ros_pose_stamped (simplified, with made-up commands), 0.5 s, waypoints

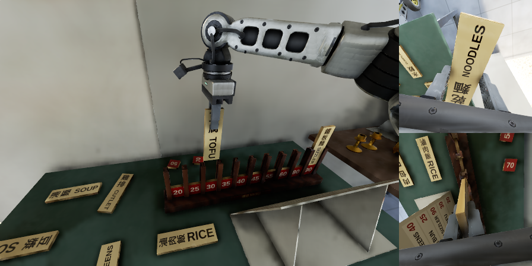R 486 -136 305, 0 1 -100, 100 -2 0, 10. L 230 646 237, 18 -11 -98, 51 86 0, 49. Base. Camera 128 -19 499, 84 -18 -51, -21 -98 0
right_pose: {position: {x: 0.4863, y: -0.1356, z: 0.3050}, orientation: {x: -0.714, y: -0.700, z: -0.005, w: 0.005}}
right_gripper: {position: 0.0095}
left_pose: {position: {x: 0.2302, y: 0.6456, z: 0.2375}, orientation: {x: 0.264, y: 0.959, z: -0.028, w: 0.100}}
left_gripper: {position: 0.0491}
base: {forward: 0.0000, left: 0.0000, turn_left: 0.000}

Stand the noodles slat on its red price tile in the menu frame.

right_pose: {position: {x: 0.4846, y: -0.1363, z: 0.2607}, orientation: {x: -0.710, y: -0.704, z: -0.007, w: 0.001}}
right_gripper: {position: 0.0001}
left_pose: {position: {x: 0.2302, y: 0.6456, z: 0.2377}, orientation: {x: 0.264, y: 0.959, z: -0.028, w: 0.100}}
left_gripper: {position: 0.0360}
base: {forward: -0.0003, left: 0.0001, turn_left: 0.000}
